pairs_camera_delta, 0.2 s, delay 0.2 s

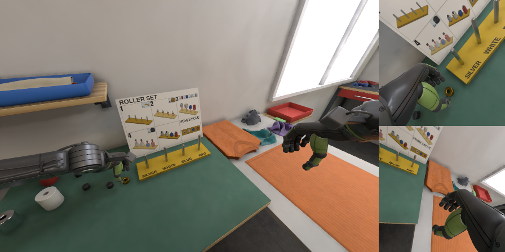R 300 85 366, 0 86 52, -8 -51 85, 49, tips 14 15 124, 21 79 125, 4 79 125, -13 80 122, -28 81 110. L -264 194 529, 0 85 52, 12 52 -84, 42, tips 15 -18 124, 21 -75 125, 4 -76 125, -13 -77 122, -28 -78 109. Base. Head 0 32. Camera 495, 0 -85 -52

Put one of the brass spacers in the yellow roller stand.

R: position x=+0 y=+0 z=+0 grip=+1 thumb thumb_x=+0 thumb_y=+0 thumb_z=+0 index index_x=+0 index_y=+0 index_z=+0 middle middle_x=+0 middle_y=+0 middle_z=+0 ring ring_x=+0 ring_y=+0 ring_z=+0 little little_x=+0 little_y=+0 little_z=+0 | L: position x=-1 y=+24 z=+17 rotation rx=+0.2 ry=+0.0 rz=+0.0 grip=+1 thumb thumb_x=+0 thumb_y=+0 thumb_z=+0 index index_x=+0 index_y=+0 index_z=+0 middle middle_x=+0 middle_y=+0 middle_z=+0 ring ring_x=+0 ring_y=+0 ring_z=+0 little little_x=+0 little_y=+0 little_z=+0 | base forward=+0 left=+0 turn_left=+0.0 | head pan=+0.2 tilt=+0.0
